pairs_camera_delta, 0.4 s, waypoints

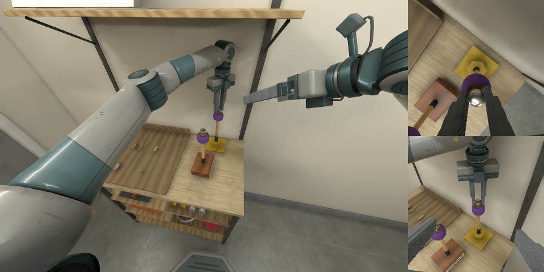R 189 -115 416, -38 -6 92, 92 -15 37, 128. L 77 -141 707, 0 72 69, 83 -38 41, 25. Base. Camera 1506, 0 -72 -69

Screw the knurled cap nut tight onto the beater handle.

R: position x=+0 y=+0 z=+0 rotation rx=+0.1 ry=+0.1 rz=+0.0 | L: position x=+0 y=+0 z=+0 rotation rx=-0.1 ry=-18.4 rz=-17.4 grip=+15 | base forward=+0 left=+0 turn_left=+0.0
